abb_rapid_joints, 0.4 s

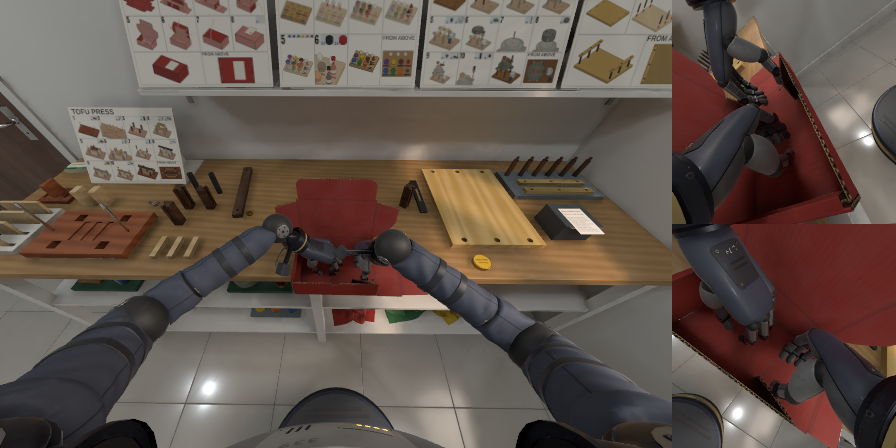R joints 32 27 -51 112 25 -87 50, 467 -71 888, -18 7 -98, 98 15 -17, 38, tips 15 21 124, 21 74 125, 4 74 125, -13 75 122, -28 77 109. L joints 40 27 -56 90 73 -65 -45, 484 35 856, 0 -2 -100, -6 100 -2, 18, tips 16 -33 122, 21 -66 124, 4 -67 124, -12 -69 121, -27 -72 110. Torso joints 761. Base. Head 0 48. Camera 126 -1 1471, 67 0 -74, 0 -100 0
T_ROB_R: MoveAbsJ [31.6,27.4,-51.2,112.5,25.5,-86.7,50.3], vmax, fine, tool0;
T_ROB_R: g_MoveTo 37.9;
T_ROB_R: Set_thumb [15.3,21.2,123.9];
T_ROB_R: Set_index [20.7,74.1,125.1];
T_ROB_R: Set_middle [4.1,74.1,125.0];
T_ROB_R: Set_ring [-12.7,74.5,121.7];
T_ROB_R: Set_little [-27.6,76.8,109.4];
T_ROB_L: MoveAbsJ [40.4,27.4,-56.0,89.6,73.1,-65.0,-44.5], vmax, fine, tool0;
T_ROB_L: g_MoveTo 18.0;
T_ROB_L: Set_thumb [16.0,-33.2,121.8];
T_ROB_L: Set_index [21.0,-65.5,123.9];
T_ROB_L: Set_middle [4.1,-67.0,124.1];
T_ROB_L: Set_ring [-12.0,-69.4,121.0];
T_ROB_L: Set_little [-27.2,-71.5,109.6];
Set_torso [761.5];
Set_base [0.0,0.0,0.0];
Set_head [0.1,48.1];

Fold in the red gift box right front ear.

T_ROB_R: MoveAbsJ [32.6,28.0,-49.3,113.3,27.3,-87.4,49.7], vmax, fine, tool0;
T_ROB_R: g_MoveTo 39.8;
T_ROB_R: Set_thumb [16.6,19.3,124.8];
T_ROB_R: Set_index [20.8,73.8,125.8];
T_ROB_R: Set_middle [4.3,74.7,125.5];
T_ROB_R: Set_ring [-12.7,74.6,121.7];
T_ROB_R: Set_little [-27.7,76.7,109.4];
T_ROB_L: MoveAbsJ [39.9,27.3,-56.6,88.1,72.6,-64.8,-45.5], vmax, fine, tool0;
T_ROB_L: g_MoveTo 28.1;
T_ROB_L: Set_thumb [15.1,-25.3,123.8];
T_ROB_L: Set_index [21.1,-68.0,125.0];
T_ROB_L: Set_middle [4.1,-68.0,124.7];
T_ROB_L: Set_ring [-12.0,-70.2,120.9];
T_ROB_L: Set_little [-27.1,-71.4,109.6];
Set_torso [760.6];
Set_head [0.3,48.0];
